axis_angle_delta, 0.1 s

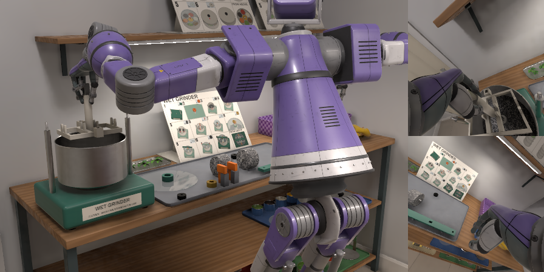R 378 -423 293, 0 0 -100, 99 15 0, 16, tips 15 31 124, 23 62 126, 7 62 125, -10 40 66. L 334 560 361, 0 0 -100, -85 -52 0, 16, tips 14 -30 124, 24 -61 126, 6 -61 125, -10 -44 56. Base. Camera -1098 742 610, 90 -36 -26, -37 -93 0

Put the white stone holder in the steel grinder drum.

right position: 0.0 0.0 0.0; rotation: -0.11 0.10 0.99 0.1; thumb: 0.0 0.0 0.0; middle: 0.0 0.0 0.0; ring: 0.0 0.0 -0.1
left position: 0.0 0.0 0.1; gripper: 0.1; thumb: 0.1 -1.6 -0.5; index: -0.2 1.0 -0.3; middle: 0.0 0.8 -0.3; ring: 0.0 0.0 0.0
base: 0.0 0.0 0.0
